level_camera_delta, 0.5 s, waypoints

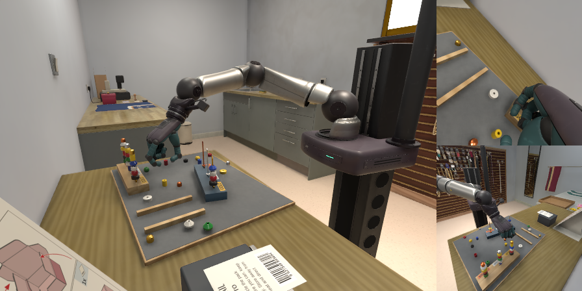R -159 254 637, 2 100 -2, -74 0 -68, 18, tips 17 24 107, 17 70 108, 7 44 74, -10 41 64, -22 40 58. Base. Camera 334, -1 30 96, 100 2 0

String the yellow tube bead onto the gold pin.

R487551505502491503501t500500500i500501499m500500501r500499502l500499502 B500500500
